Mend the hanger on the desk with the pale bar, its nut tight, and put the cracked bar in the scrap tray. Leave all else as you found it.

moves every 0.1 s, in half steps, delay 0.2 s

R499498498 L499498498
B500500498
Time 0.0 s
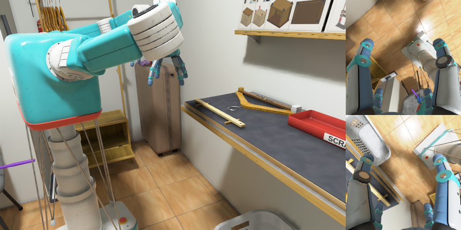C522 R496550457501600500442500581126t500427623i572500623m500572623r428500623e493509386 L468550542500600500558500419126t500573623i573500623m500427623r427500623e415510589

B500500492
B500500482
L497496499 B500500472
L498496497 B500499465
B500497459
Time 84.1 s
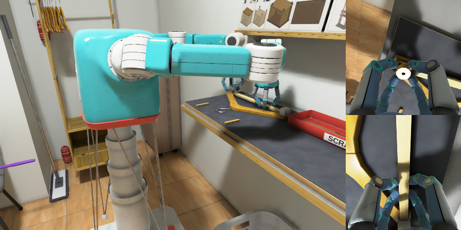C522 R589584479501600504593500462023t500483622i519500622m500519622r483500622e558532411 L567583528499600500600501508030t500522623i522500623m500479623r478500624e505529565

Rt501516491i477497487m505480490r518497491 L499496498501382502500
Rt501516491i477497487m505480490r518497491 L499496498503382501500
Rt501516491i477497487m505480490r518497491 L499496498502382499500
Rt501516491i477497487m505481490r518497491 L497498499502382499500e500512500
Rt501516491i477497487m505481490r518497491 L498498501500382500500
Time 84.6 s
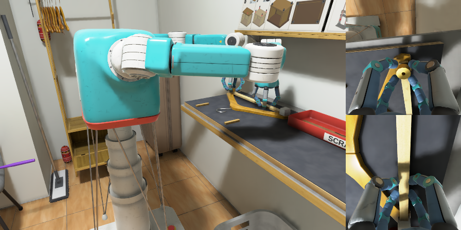C522 R589584479501600504593500462023t500483622i519500622m500519622r483500622e558532411 L567583528499600500537500593030t500522623i522500623m500479623r478500624e505529565

Rt501516491i477497487m505481490r518497491 L499498498500384500500
Rt501516491i477497487m505481490r518497491 L498498501500412500500
Rt501516491i477497487m505481490r518497491 L497498499500460500500
Rt501516491i477497487m505481490r518497491
Rt501516491i477497487m505481490r518497491
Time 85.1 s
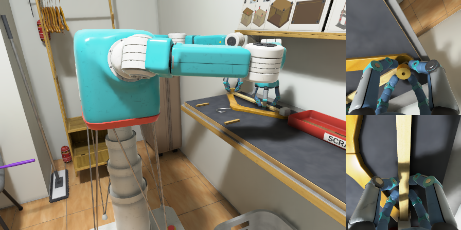C522 R589584479501600504593500462023t500483622i519500622m500519622r483500622e558532411 L567583528500600500437500578030t500522623i522500623m500479623r478500624e505531565

Rt501516491i477497487m505481490r518497491 Li499500500r502500499
Rt501516491i477497487m505481490r518497491 Lt500496500i495500500m500505500r506500499
Rt501516491i477497487m505481490r518497491 L500496500500502500500
Rt501516491i477497487m505481490r518497491 L500496500500532500500t500496500i495500500m500505500r505500500
Rt501516491i477497487m505481490r518497491 L497498499500580500500t500495500i495500500m500501500r499500500
Rt501516491i477497487m505481490r518497491 L497498499500610500500t500499500i497500499m500503499r502500499
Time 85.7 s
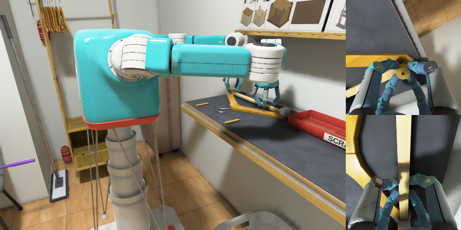C522 R589584479501600504593500462023t500483622i519500622m500519622r483500622e558532411 L567583528499600500439500580024t500519623i519500623m500481623r482500623e505531565

Rt501516491i477497487m505481490r518497491 L497498499500616500500t500495498i491500496m500510496r510500496
Rt501516491i477497487m505481491r518497491 L499498498498616501500t500492495i486500492m500516492r516500492
Rt501516491i477497487m505481491r518497491 L499498498497618499500t500493496i489500494m500513494r513500494
Rt501516491i477497487m505481491r518497491 L497496499499618498500
Rt501516491i477497487m505481490r518497491 L497496499499618498500m500511495
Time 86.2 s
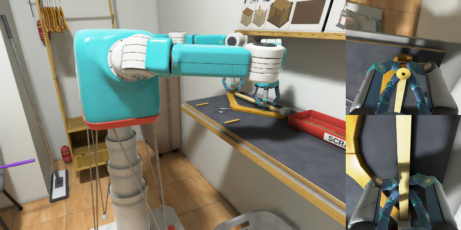C522 R589584479501600504593500462023t500483622i519500622m500519622r483500622e558532411 L567583528499600500536501593021t500517623i517500623m500483623r483500623e505530565

Rt501516491i477497487m505481490r518497491 L500496500500620500500
Rt501516491i477497487m505481490r518497491 L500496500500618500500t500493497i489500495
Rt501516491i477497487m505481490r518497491 L499496498499618498500i488500495m500512494r513500494
Rt501516491i477497487m505481491r518497491 L497496499497618499500
Rt501516491i477497487m505481491r518497491 L497496499498618501500t500492496i488500494m499513494
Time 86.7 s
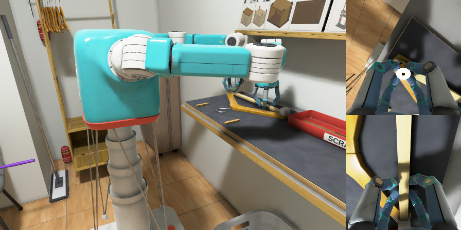C522 R589584479501600504593500462023t500483622i519500622m500519622r483500622e558532411 L567583528499600500600501508021t500517623i517500623m500483623r483500623e505529565

Rt501516491i477497487m505481491r518497491 L500496500500618500500
Rt501516491i477497487m505481490r518496491 L499496498499618498500i487500494r514500493
Rt501516491i477497487m505481490r518496491 L497496499499618498500
Rt501516491i477497487m505481491r518496491 L497496499500618500500m499514493
Rt501516491i477497487m505481491r518496491 L500496500500618500500m499514493
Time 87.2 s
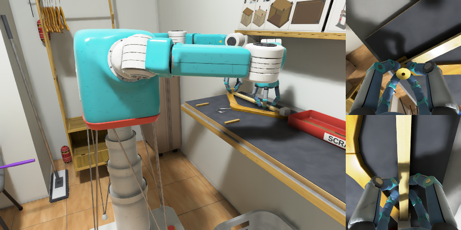C522 R589584479501600504593500462023t500483622i519500622m500519622r483500622e558532411 L567583528499600500551500414020t500517622i517500623m500483623r483500623e505528565

Rt501516491i477497487m505481491r518496491 L500496500498618501500m499514493
Rt501516491i477497487m505481491r518496491 L497496499498618501500t500491496m499514493r515500493
Rt501516491i477497487m505481491r518496491 L497496499500618500500
Rt501516491i477497487m505481491r518496491 L497496499499618498500i486500493m499515492
Rt501516491i477497487m505481491r518496491 L497496499497618499500
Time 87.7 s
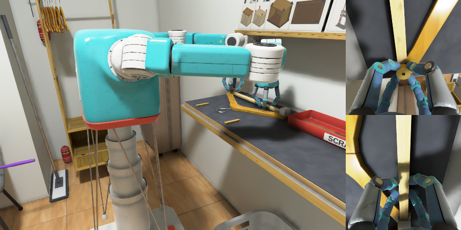C522 R589584479501600504593500462023t500483622i519500622m500520622r483500622e558532411 L567583528499600500446500416020t500517622i517500623m500483623r483500623e505527565

Rt501516491i477497487m505481491r518496491 L500498500498618501500i485500493m499515492r516500492
Rt501516491i477497487m505481491r518496491 L500498500500618500500t500490495m499515492
Rt501516491i477497487m505481491r518496491 L499496498500618500500i485500492m499515492
Rt501516491i477497487m505481491r518496491 L497496499500588500500m499516492
Rt501516491i477497487m505481491r518496491 L497496499500540500500
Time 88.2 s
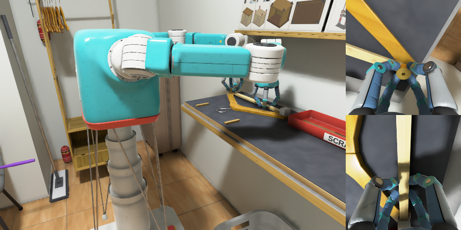C522 R589584479501600504593500462023t500483622i519500622m500520622r483500622e558532411 L567583528499600500401499511020t500517623i517500623m500483623r483500623e505527565

Rt501516491i477497487m505481491r518496491
Rt501516491i477497487m505481491r518496491 Lm499516492
Rt501516491i477497487m505481491r518496491 Li486500493m499515492
Rt501516491i477497487m505481491r518496491 Lt500495498i493500497m499507497r508500497
Rt501516491i477496487m505481491r518496491 L499496498500498500500t500501500i501500500m500500501r499500500
Rt501516491i477496487m505481491r518496491 L499496498500468500500t500502500i501500500m500499500r498500500e501508497
Rt501516491i477496487m505481491r518496491 L499496498500422500500t500503500i502500500m500498500r497500500
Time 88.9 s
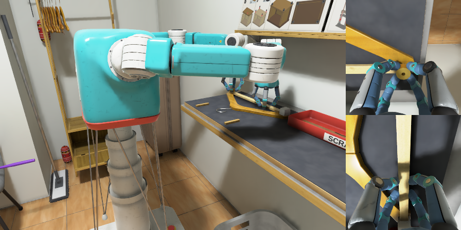C522 R589584479501600504593500462023t500483622i519500622m500520622r483500622e558532411 L567583528499600500408499539021t500517623i517500623m500483623r483500623e505527565

Rt501516491i477496487m505481491r518496491 L497498499500392500500i502500500
Rt501516491i477496487m505481491r518496491 L498498501502382499500
Rt501516491i477496487m505481491r517496491 L498498501502382499500
Rt501516491i477496487m505481491r517496491 L497496499500382500500i501500500m500498500r499500500
Rt501516491i477496487m505481491r517496491 L497498499500382500500i501500500
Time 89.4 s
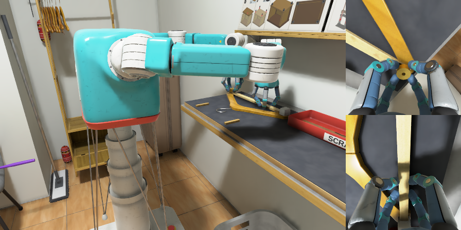C522 R589584479501600504593500462023t500483622i519500622m500520622r483500622e558532411 L567583528499600500405499468027t500521623i520500623m500481623r480500623e505528565

Rt501516491i477496487m505481491r517496491 L500498500501382502500t500501500i501500500
Rt501516491i477496487m505481491r517496491 L500498500501384502500i501500500
Rt501516491i477496487m505481491r517496491 L499496498502384499500
Rt501516491i477496487m505481491r517496491 L497496499502382499500
Rt501516491i477496487m505481491r517496491 L497496499500382500500
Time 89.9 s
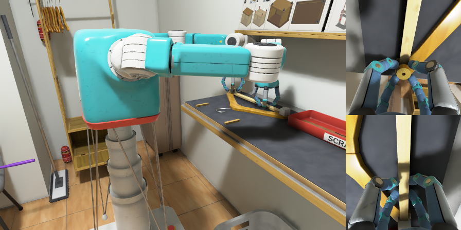C522 R589584479501600504593500462023t500483622i519500622m500520622r483500622e558532411 L567583528499600500486500401029t500521623i521500623m500479623r479500623e505528565

Rt501516491i477496487m505481491r517496491 L497498499500382500500e499510503
Rt501516491i477496487m505481491r517496491 L500498500503382501500
Rt501516491i477496487m505481491r517496491 L499498498503382501500
Rt501516490i477496487m505481490r517496491 L499496498502382499500
Rt501516490i477496487m505481490r517496491 L497498499500382500500
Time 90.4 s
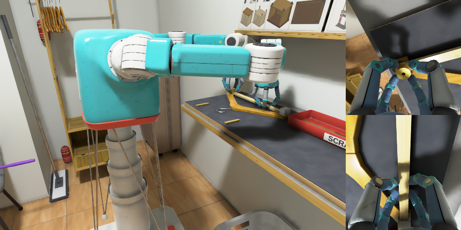C522 R589584479501600504593500462023t500483622i519500622m500520622r483500622e558532411 L567583529499600500589501454029t500522623i521500623m500479623r479500623e505529565

Rt501516491i477496487m505481491r517496491 L498496501500382500500
Rt501516491i477496487m505481491r517496491 L497496499502382499500
Rt501516491i477496487m505481491r517496491 L499496498502382499500
Rt501516491i477496487m505481491r517496491 L500498500500384500500
Rt501516491i477496487m505481491r517496491 L500498500501382502500
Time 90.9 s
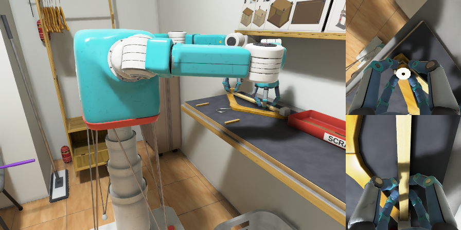C522 R589585479501600504593500462023t500483622i519500622m500520622r483500622e558532411 L567583528500600500586500551029t500522623i521500623m500479623r479500623e505529566

Rt501516491i477496487m505481491r517496491 L497498499501380502500e499508498
Rt501516491i477496487m505481490r517496491 L496496498502382499500
Rt501516491i477496487m505481490r517496491 L497498499502382499500
Rt501516491i477496487m505481491r517496491 L500496500500382500500
Rt501516491i477496487m505481491r517496491 L500496500500414500500
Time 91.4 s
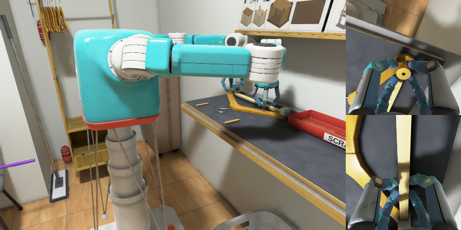C522 R589585479501600504593500462023t500483622i519500622m500520622r483500622e558532411 L567583528499600500494500600029t500522623i521500623m500479623r479500623e505530565

Rt501516491i477496487m505481491r517496491 L497498499500462500500
Rt501516491i477496487m505481491r517496491 L497498499500490500500
Rt501516491i477496487m505481491r517496491
Rt501516491i477496487m505481491r517496491 Li499500500m500501500r501500500
Rt501516491i477496487m505481491r517496491 Lt500496500i495500500m500506500r505500500
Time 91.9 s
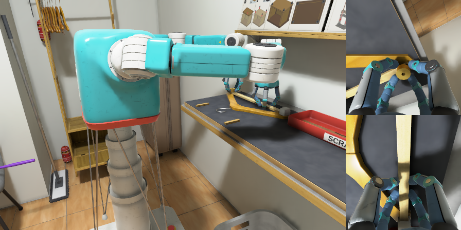C522 R589585479501600504593500462023t500483622i519500622m500520622r483500622e558532411 L567583529499600500437500577029t500522623i521500623m500479623r479500623e505530565

Rt501516491i477496487m505481491r517496491 L499496498500502500500
Rt501516491i477496487m505481491r517496491 L499498498500532500500t500496500i495500500m500506500r505500500
Rt501516491i477496487m505481491r517496491 L499498498500580500500t500496500i499500499m500501499r501500499
Rt501516491i477496486m505481490r517496491 L497498499500610500500t500497499i495500498m500507497r506500498
Rt501516491i477496486m505481490r517496491 L497498499500616500500t500493496i488500494m500513493r512500494
